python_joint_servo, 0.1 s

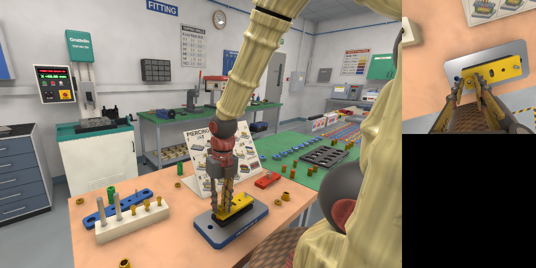R joints -6 -9 38 124 -2 27 -167, 366 29 90, 0 -2 -100, -10 -100 2, 26. Torso joints 238. Base. Camera -44 337 496, 83 -47 -29, -49 -87 1
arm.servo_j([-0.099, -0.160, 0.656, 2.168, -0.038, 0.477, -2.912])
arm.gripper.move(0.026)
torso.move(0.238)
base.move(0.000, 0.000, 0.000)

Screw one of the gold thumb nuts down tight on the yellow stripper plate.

arm.servo_j([-0.099, -0.158, 0.658, 2.163, -0.038, 0.480, -2.790])
arm.gripper.move(0.000)
